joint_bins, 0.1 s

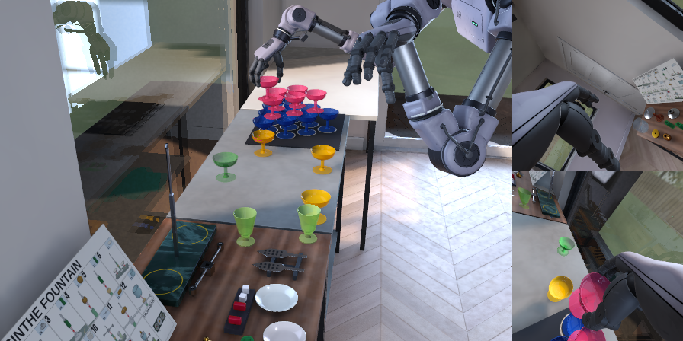R joints 25 29 91 46 -83 -26, 576 -394 233, 0 0 -100, 87 49 0, 64, tips 15 9 124, 24 88 125, 5 89 125, -12 43 56, -28 40 51. L joints 20 19 138 -38 -109 8, 387 465 476, 10 57 -81, -68 -56 -48, 96, tips 15 12 123, 26 -105 124, 5 -106 125, -16 -106 122, -40 -102 103. Torso joints 740. Base. Camera 555 1379 762, 3 -90 -44, -100 -3 -1

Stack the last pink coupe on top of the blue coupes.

126 139 123 136 134 129 132 128 128 128 128 128 128 128 128 128 128 128 128 128 128 128 128 128 128 128 128 128 255 128 128 128 128 128 128 128 128 128 128 128 128 128 128 128 128 128 128 128
